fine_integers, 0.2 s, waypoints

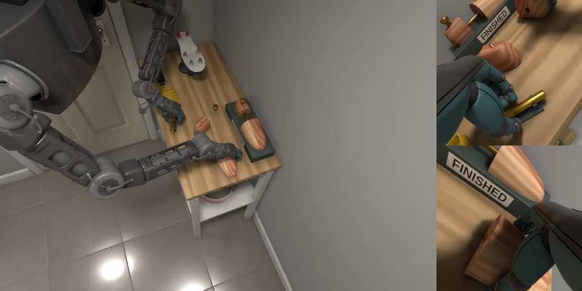R 515 49 21, 0 0 -100, 84 55 0, 79, tips 15 0 124, 21 94 125, 4 93 126, -13 91 122. L 246 177 28, -1 0 -100, -99 -17 0, 25, tips 15 -26 124, 24 -66 125, 6 -67 125, -10 -40 66. Base. Camera 558 -513 1108, -7 49 -87, 98 21 4
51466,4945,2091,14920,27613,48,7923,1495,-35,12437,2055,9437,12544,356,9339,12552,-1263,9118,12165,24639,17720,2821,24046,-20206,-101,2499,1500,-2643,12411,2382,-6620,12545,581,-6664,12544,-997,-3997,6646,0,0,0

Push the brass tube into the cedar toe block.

51497,4968,2139,14918,27612,55,6410,1496,3069,12253,2005,7534,12610,386,8463,12446,-1249,8695,12174,24703,17781,2349,24050,-20209,-101,2468,1507,-2676,12443,2381,-6588,12498,582,-6671,12545,-999,-3996,6631,-7,-6,1
